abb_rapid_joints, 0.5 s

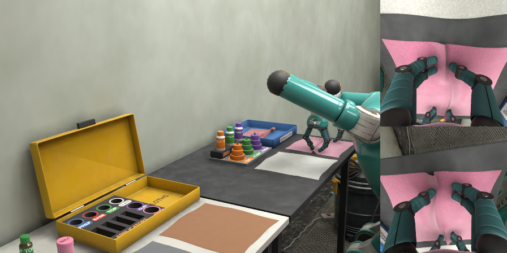R joints 98 59 -39 144 -75 110 110, 315 -136 18, -2 1 -100, -100 6 2, 30, tips 0 -24 145, 12 23 146, -12 23 146. L joints 145 52 -91 132 -70 72 103, 323 35 16, -1 0 -100, 100 -6 -1, 21, tips 0 18 143, 12 -19 145, -12 -19 145. Torso joints 303. Base. Camera -273 1893 597, 54 -81 -24, -83 -55 -3
T_ROB_R: MoveAbsJ [97.9,59.0,-38.5,143.8,-75.2,109.6,110.4], vmax, fine, tool0;
T_ROB_R: g_MoveTo 30.0;
T_ROB_R: Set_thumb [0.0,-24.3,145.4];
T_ROB_R: Set_index [11.5,22.8,146.2];
T_ROB_R: Set_middle [-11.5,22.8,146.4];
T_ROB_L: MoveAbsJ [145.5,52.0,-91.2,132.5,-70.5,72.0,103.0], vmax, fine, tool0;
T_ROB_L: g_MoveTo 20.7;
T_ROB_L: Set_thumb [0.0,18.4,143.3];
T_ROB_L: Set_index [11.5,-19.4,145.4];
T_ROB_L: Set_middle [-11.5,-19.3,145.2];
Set_torso [303.2];
Set_base [0.0,0.0,0.0];

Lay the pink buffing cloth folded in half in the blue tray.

T_ROB_R: MoveAbsJ [94.1,54.8,-33.4,143.8,-74.5,115.0,113.0], vmax, fine, tool0;
T_ROB_R: g_MoveTo 19.1;
T_ROB_R: Set_thumb [0.0,-17.5,145.9];
T_ROB_R: Set_index [11.5,17.1,147.0];
T_ROB_R: Set_middle [-11.5,17.2,147.2];
T_ROB_L: MoveAbsJ [145.5,51.8,-91.2,133.3,-70.7,71.7,104.0], vmax, fine, tool0;
T_ROB_L: g_MoveTo 12.0;
T_ROB_L: Set_thumb [0.0,16.4,145.2];
T_ROB_L: Set_index [11.5,-16.3,146.3];
T_ROB_L: Set_middle [-11.5,-16.5,146.3];
Set_torso [304.3];
Set_base [-0.1,-0.1,0.0];
